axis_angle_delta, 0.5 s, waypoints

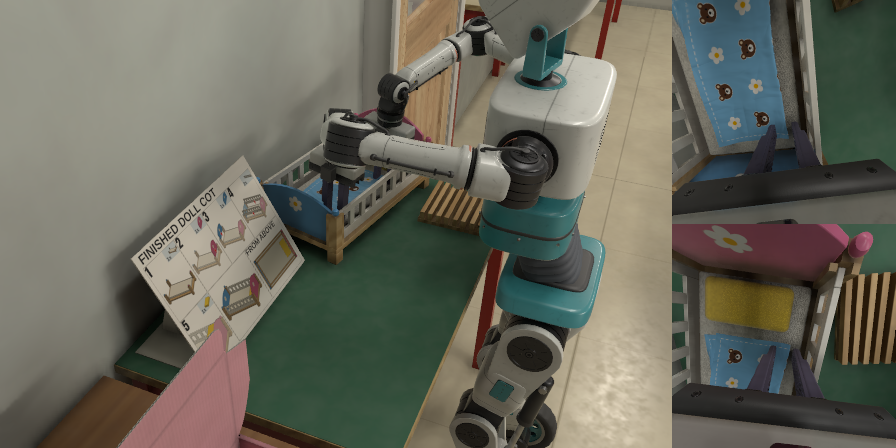R 454 -178 85, 6 -1 -100, -98 20 -7, 30. L 501 40 86, 6 -1 -100, -98 20 -6, 29. Base. Camera -108 1382 1103, 33 -74 -58, -91 -41 0

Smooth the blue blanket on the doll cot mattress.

right position: 0.0 0.0 -0.5; rotation: -0.08 -0.32 -0.94 0.5; gripper: 2.4
left position: 0.0 0.0 -0.4; rotation: 0.12 -0.99 -0.11 0.1; gripper: 2.4
base: 0.0 0.0 0.0
